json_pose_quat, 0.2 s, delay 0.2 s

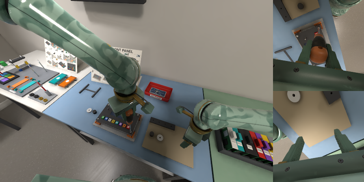R 318 -207 96, -1 -1 -100, 83 -56 -1, 73. L 339 59 219, 0 0 -100, -65 76 0, 31. Base. Camera 140 8 572, 69 7 -72, 10 -100 0
{"right": {"position": [0.318, -0.207, 0.096], "rotation": [0.001, 0.884, 0.467, -0.007], "gripper": 0.073}, "left": {"position": [0.339, 0.059, 0.219], "rotation": [0.001, 0.348, -0.938, 0.002], "gripper": 0.031}, "base": [0.000, 0.000, 0.000]}

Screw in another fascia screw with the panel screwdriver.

{"left": {"position": [0.340, 0.059, 0.211], "rotation": [0.001, 0.288, -0.958, 0.002], "gripper": 0.000}, "base": [0.000, 0.000, -0.001]}
